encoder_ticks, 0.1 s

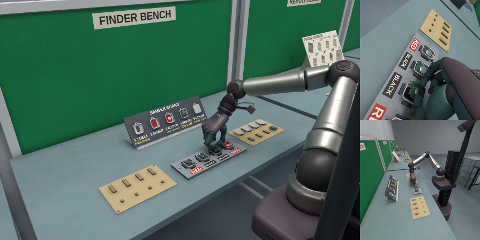R joints 68 57 84 107 -24 58 -70, 440 31 34, 0 0 -100, 2 100 0, 7, tips 18 31 107, 18 61 108, 6 44 68, -10 42 60, -21 40 55. Torso joints 523. Base. Camera -222 682 625, 72 -53 -46, -60 -80 -1
2819,2699,3002,3271,1775,2706,1255,7,18,31,107,18,61,108,6,44,68,-10,42,60,-21,40,55,523,0,0,2048

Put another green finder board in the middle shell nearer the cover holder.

2817,2704,2995,3272,1771,2702,1251,4,18,32,106,19,58,107,6,44,68,-10,42,60,-21,40,55,523,0,0,2048
